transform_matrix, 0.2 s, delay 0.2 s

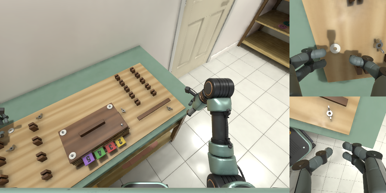R 483 -223 933, 25 9 -96, 80 -58 16, 19, tips 0 -19 146, 12 18 147, -12 17 147. L 403 683 874, 0 -1 -100, -92 -39 1, 41, tips 0 29 130, 12 -28 130, -12 -28 131. Base. Head 0 54. Camera 126 2 1530, 58 0 -81, 0 -100 0
right matrix: 0.547 0.798 0.251 0.483 0.809 -0.582 0.087 -0.223 0.215 0.155 -0.964 0.933; gripper: 0.019; thumb: 0.000 -0.019 0.146; index: 0.012 0.018 0.147; middle: -0.012 0.017 0.147
left matrix: 0.394 -0.919 -0.005 0.403 -0.919 -0.394 -0.012 0.683 0.009 0.009 -1.000 0.874; gripper: 0.041; thumb: 0.000 0.029 0.130; index: 0.012 -0.028 0.130; middle: -0.012 -0.028 0.131
base: 0.000 0.000 0.000
head: 0.000 0.949

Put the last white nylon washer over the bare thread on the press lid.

right matrix: 0.547 0.798 0.251 0.483 0.809 -0.582 0.087 -0.223 0.216 0.155 -0.964 0.933
left matrix: 0.421 -0.907 0.003 0.402 -0.907 -0.421 0.000 0.684 0.001 -0.003 -1.000 0.865; gripper: 0.040; middle: -0.012 -0.029 0.131
